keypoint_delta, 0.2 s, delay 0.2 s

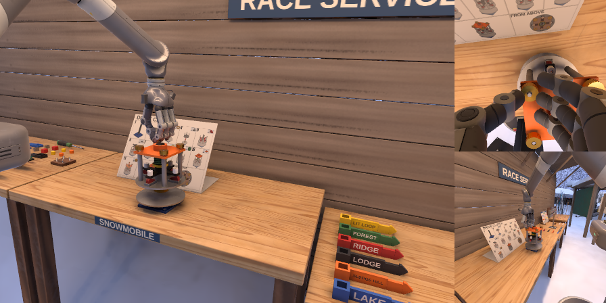R -246 252 1081, 1 100 0, 86 0 -51, 15, tips 0 -20 176, 30 18 178, 0 18 178, -30 18 178. Base. Camera 496, 1 27 96, 100 -5 0

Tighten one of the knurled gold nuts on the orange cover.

R501501501497499468501499530t500500500i500501500m500500500r500500500 B500500500
